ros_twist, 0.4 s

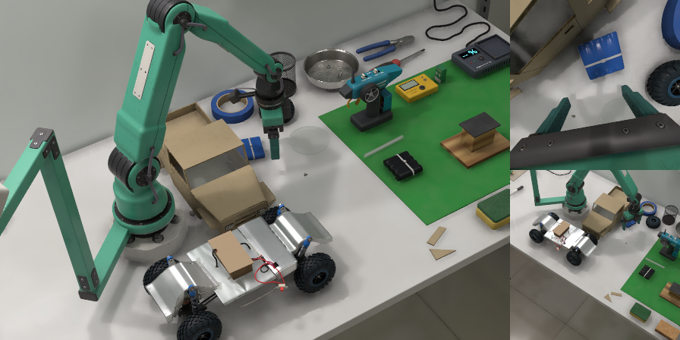R 215 306 56, 0 0 -100, -34 94 0, 94. Camera 655 -1146 1429, -23 68 -70, 96 26 -6

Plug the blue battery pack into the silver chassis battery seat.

twist: {linear: {x: -0.076, y: 0.012, z: -0.010}, angular: {x: 0.00, y: 0.00, z: 0.17}}
gripper: {position: 0.094}
